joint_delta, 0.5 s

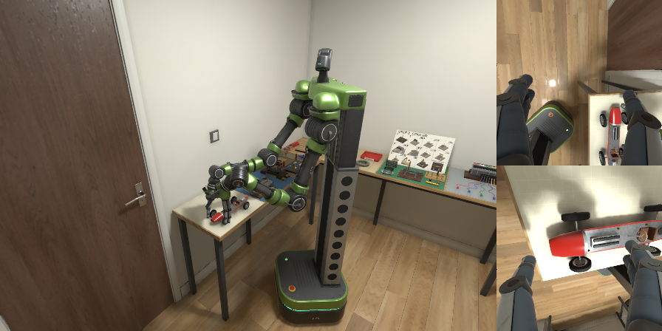R joints -28 37 59 11 -69 156, 627 78 904, -13 -17 -98, -62 -76 21, 126, tips 0 -75 146, 12 73 147, -12 73 147. L joints 19 14 116 34 -91 122, 589 337 1053, 29 13 -95, 69 -71 12, 126, tips 0 75 145, 12 -74 147, -12 -74 147. Torso joints 681. Base. Camera 437 1370 1786, -1 -91 -42, -100 2 -3

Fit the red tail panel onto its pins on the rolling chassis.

R545317824501515499464t500521500i500478500m500478500 L500500501500500500500 B500500500
